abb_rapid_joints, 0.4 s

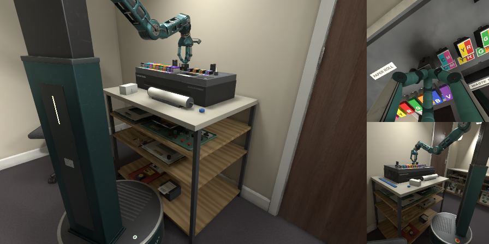R joints 17 41 70 17 -74 155, 638 -137 989, 1 0 -100, -99 -15 -1, 0, tips 0 -7 150, 6 3 150, -6 4 149. Torso joints 755. Base. Camera -582 -636 1107, 85 35 -38, 39 -92 2
MoveAbsJ [17.0,41.5,69.8,16.9,-74.4,155.3], vmax, fine, tool0;
g_MoveTo 0.0;
Set_thumb [0.0,-7.5,150.1];
Set_index [5.8,3.3,150.0];
Set_middle [-6.3,3.6,149.4];
Set_torso [755.0];
Set_base [0.0,0.0,0.0];

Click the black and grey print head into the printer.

MoveAbsJ [16.7,41.2,66.3,16.8,-71.3,154.5], vmax, fine, tool0;
g_MoveTo 7.2;
Set_thumb [0.0,-11.5,152.1];
Set_index [10.8,6.3,152.0];
Set_middle [-10.3,5.6,152.3];
